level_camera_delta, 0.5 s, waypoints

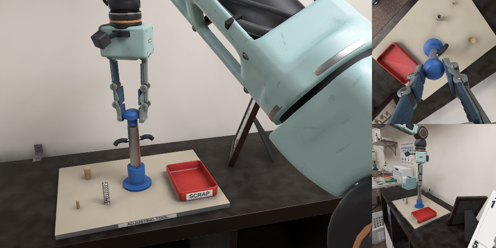R -120 270 730, 0 100 1, -98 -1 19, 36. Camera 466, 0 38 92, 100 1 0

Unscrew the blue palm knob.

R500502500500505501513
